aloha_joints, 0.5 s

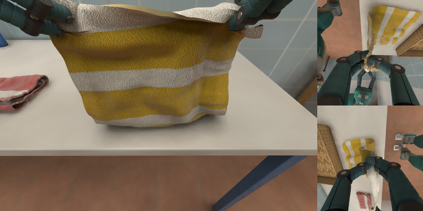R joints 93 55 -67 125 88 -91 -90, 378 -100 221, 19 0 -98, -98 0 -19, 0, tips 0 -4 142, 12 -2 141, -12 9 146. L joints 59 77 -44 127 -74 57 61, 370 114 220, 8 -65 -75, 100 6 5, 0, tips 0 6 142, 12 -6 145, -12 -8 145. Torso joints 484. Base. Head 0 42. Camera 192 0 247, 74 0 -67, 0 -100 0
[1.032, 1.336, -0.772, 2.219, -1.298, 0.988, 1.066, 0.00, 0.000, 0.006, 0.142, 0.012, -0.006, 0.145, -0.012, -0.008, 0.145, 1.629, 0.964, -1.169, 2.186, 1.539, -1.597, -1.573, 0.00, 0.000, -0.004, 0.142, 0.012, -0.002, 0.141, -0.012, 0.009, 0.146, 0.484, 0.000, 0.000, 0.000, 0.000, 0.735]

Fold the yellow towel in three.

[0.950, 1.359, -0.804, 2.308, -1.348, 0.944, 1.075, 0.00, 0.000, -0.011, 0.132, 0.012, 0.008, 0.138, -0.012, 0.009, 0.137, 1.563, 0.945, -1.198, 2.252, 1.546, -1.576, -1.507, 0.00, 0.000, 0.014, 0.131, 0.012, -0.009, 0.138, -0.012, -0.011, 0.137, 0.484, 0.000, 0.000, 0.000, 0.000, 0.734]
